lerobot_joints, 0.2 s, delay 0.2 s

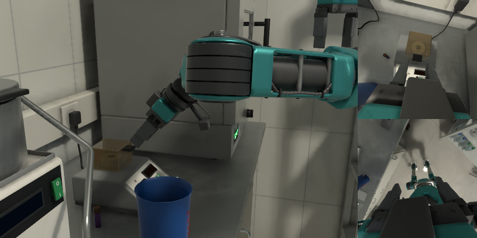R joints 131 12 -83 97 -48 98 -88, 283 22 387, 0 0 -100, 0 -100 0, 94. L joints 20 97 -27 122 -130 73 -96, 418 501 170, 47 47 -75, 70 -71 0, 46. Torso joints 232. Camera -340 798 433, 85 -45 -26, -47 -88 0
{"right_j1.pos": 131.1, "right_j2.pos": 11.7, "right_j3.pos": -82.8, "right_j4.pos": 97.3, "right_j5.pos": -47.6, "right_j6.pos": 98.0, "right_j7.pos": -88.4, "right_grip.pos": 100, "left_j1.pos": 19.8, "left_j2.pos": 97.3, "left_j3.pos": -26.9, "left_j4.pos": 122.4, "left_j5.pos": -130.2, "left_j6.pos": 72.5, "left_j7.pos": -95.6, "left_grip.pos": 49, "t1.pos": 231.7}

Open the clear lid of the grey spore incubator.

{"right_j1.pos": 131.1, "right_j2.pos": 11.6, "right_j3.pos": -82.8, "right_j4.pos": 97.3, "right_j5.pos": -47.6, "right_j6.pos": 98.1, "right_j7.pos": -88.4, "right_grip.pos": 100, "left_j1.pos": 19.0, "left_j2.pos": 95.7, "left_j3.pos": -27.1, "left_j4.pos": 120.4, "left_j5.pos": -131.6, "left_j6.pos": 71.7, "left_j7.pos": -96.4, "left_grip.pos": 49, "t1.pos": 231.6}
